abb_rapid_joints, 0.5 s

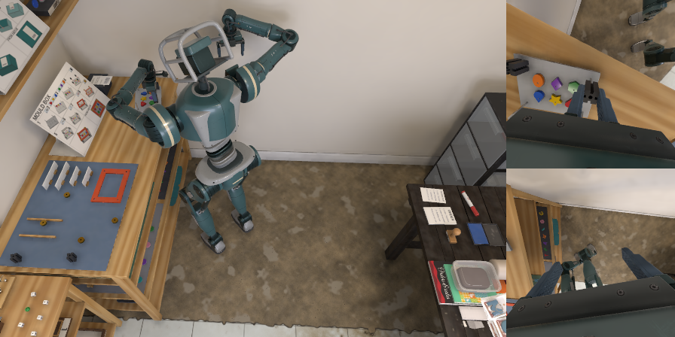R joints 147 80 -125 121 -71 103 -117, 331 -357 287, 1 1 -100, -39 -92 -1, 110. L joints 74 13 -78 73 -108 94 -62, 523 37 89, 1 1 -100, -87 50 0, 23. Torso joints 389. Base. Camera -931 537 1402, 45 -37 -81, -64 -77 0
T_ROB_R: MoveAbsJ [147.1,80.3,-124.8,121.3,-71.3,103.4,-116.6], vmax, fine, tool0;
T_ROB_R: g_MoveTo 110.0;
T_ROB_L: MoveAbsJ [74.0,13.0,-77.6,73.1,-108.0,93.6,-62.0], vmax, fine, tool0;
T_ROB_L: g_MoveTo 23.0;
Set_torso [389.5];
Set_base [0.0,0.0,0.0];

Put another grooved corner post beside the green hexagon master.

T_ROB_L: MoveAbsJ [72.9,13.0,-78.3,72.7,-108.7,92.3,-62.2], vmax, fine, tool0;
T_ROB_L: g_MoveTo 0.0;
